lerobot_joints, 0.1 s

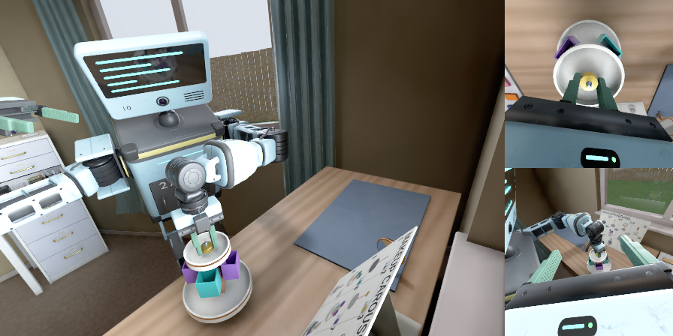R joints 103 64 0 121 -59 85 8, 342 -266 547, 48 81 -34, 87 -49 6, 110. L joints 121 2 -83 82 -89 97 -103, 489 -59 189, 0 0 -100, 4 100 0, 31. Torso joints 375. Base. Camera 965 -141 589, -81 42 -40, 51 85 -14
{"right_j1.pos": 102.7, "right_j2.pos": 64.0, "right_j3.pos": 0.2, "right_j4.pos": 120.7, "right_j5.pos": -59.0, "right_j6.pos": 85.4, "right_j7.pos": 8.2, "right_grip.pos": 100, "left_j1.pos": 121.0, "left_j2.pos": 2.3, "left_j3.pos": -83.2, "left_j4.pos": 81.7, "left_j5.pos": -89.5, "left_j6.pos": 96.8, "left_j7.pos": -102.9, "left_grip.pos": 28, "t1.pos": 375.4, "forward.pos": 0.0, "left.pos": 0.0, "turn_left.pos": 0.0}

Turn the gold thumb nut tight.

{"right_j1.pos": 102.6, "right_j2.pos": 64.0, "right_j3.pos": 0.2, "right_j4.pos": 120.6, "right_j5.pos": -59.0, "right_j6.pos": 85.4, "right_j7.pos": 8.1, "right_grip.pos": 100, "left_j1.pos": 121.0, "left_j2.pos": 1.7, "left_j3.pos": -83.3, "left_j4.pos": 80.6, "left_j5.pos": -89.4, "left_j6.pos": 97.7, "left_j7.pos": -131.3, "left_grip.pos": 0, "t1.pos": 375.4, "forward.pos": -0.2, "left.pos": 0.0, "turn_left.pos": 0.0}
